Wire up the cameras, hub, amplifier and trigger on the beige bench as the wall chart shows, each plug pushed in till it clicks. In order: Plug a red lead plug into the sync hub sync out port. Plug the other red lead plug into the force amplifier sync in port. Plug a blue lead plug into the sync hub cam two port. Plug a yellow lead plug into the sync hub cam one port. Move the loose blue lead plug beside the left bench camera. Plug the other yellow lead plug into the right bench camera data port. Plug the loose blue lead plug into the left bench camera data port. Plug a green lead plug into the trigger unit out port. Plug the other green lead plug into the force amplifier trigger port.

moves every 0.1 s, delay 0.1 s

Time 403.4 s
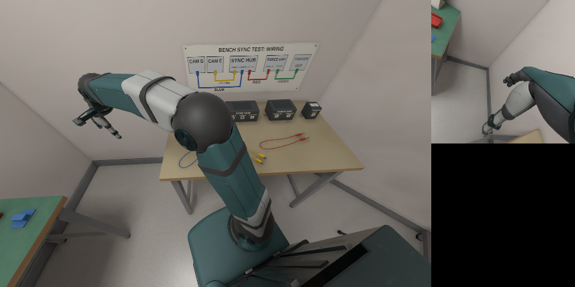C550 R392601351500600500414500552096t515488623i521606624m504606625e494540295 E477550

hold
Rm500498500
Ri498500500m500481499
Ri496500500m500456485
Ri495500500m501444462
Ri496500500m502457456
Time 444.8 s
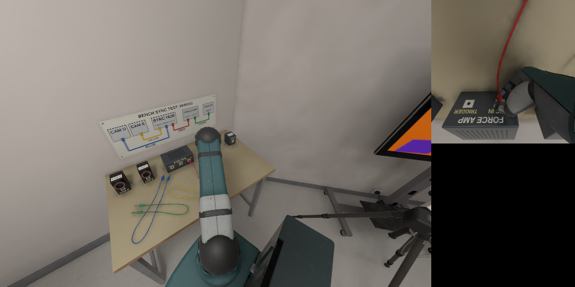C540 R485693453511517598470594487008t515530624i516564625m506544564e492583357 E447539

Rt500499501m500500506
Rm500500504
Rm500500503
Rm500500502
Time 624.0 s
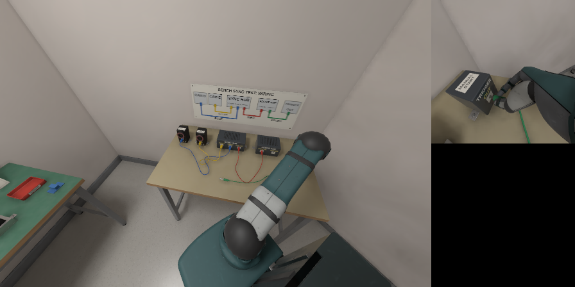C545 R642690408495566575597522487000t516538624i519559625m507545562e576582332 E468544

R498503496t500497500i501504500
hold
hold
Rt498504500i496498500m499499512
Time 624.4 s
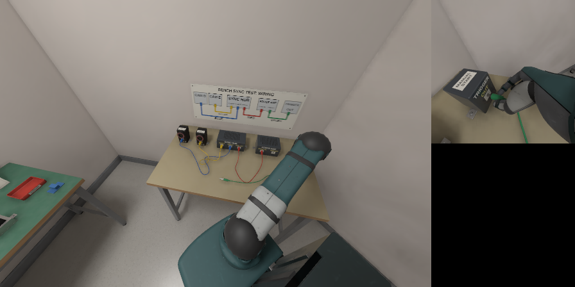C545 R641691406495566575597522487005t516534624i519563625m507545562e577582332 E468544

Rt499504500
Rt499504500i497497500
Rt500499500i500495500
Rt500504499i500495499
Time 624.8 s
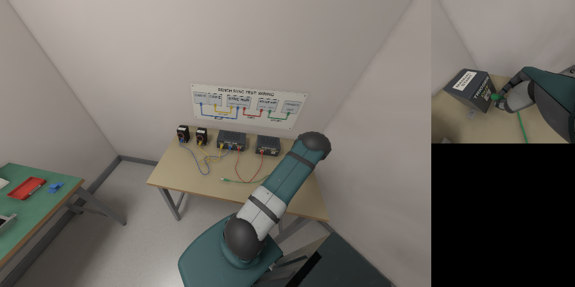C545 R641691406495566575597522487002t515535625i516562626m506543573e577582332 E468544

Rt501511496i502489496m500500498
Rt502519493i503484494m500500497
Rt502520493i503484494
Rm500500497
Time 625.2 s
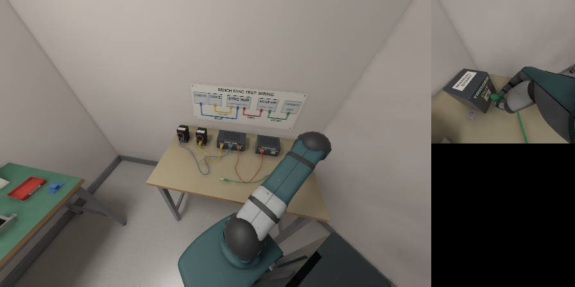C545 R641691406495566575597522487001t516536624i516560625m506544573e576582332 E468544

Rm500500497
Ri502483493
Rm500500497
hold
Rt502521491i503480491m500500497
R499499504t504531485i505470485m500500497
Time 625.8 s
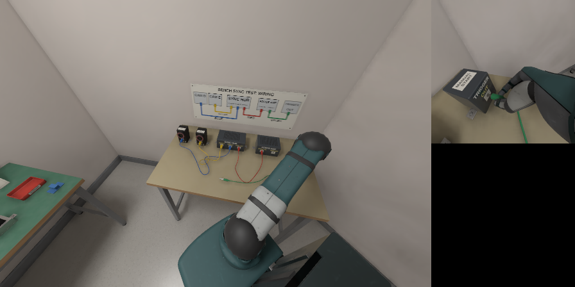C545 R641691406495566575597522487000t516537624i517560625m506544568e576582332 E468544

R499499507500499500500t504532484i505469484
R499499509t504532484i504469484m501500497
R499500509m500501498
R499500508500499500500
